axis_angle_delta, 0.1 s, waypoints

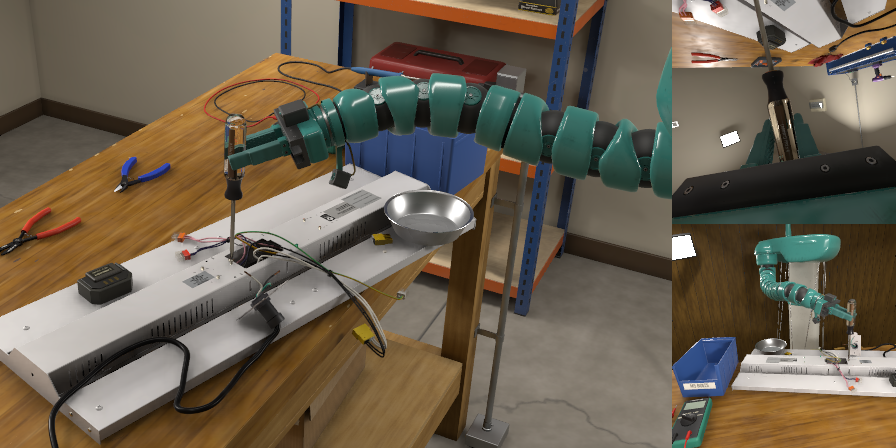R 566 587 227, 6 96 -27, -100 6 -2, 25. Camera -633 849 808, 82 -28 -49, -31 -95 3

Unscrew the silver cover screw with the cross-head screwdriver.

position: -0.3 -0.5 -0.6; rotation: 0.02 -0.25 0.97 5.7; gripper: 0.0
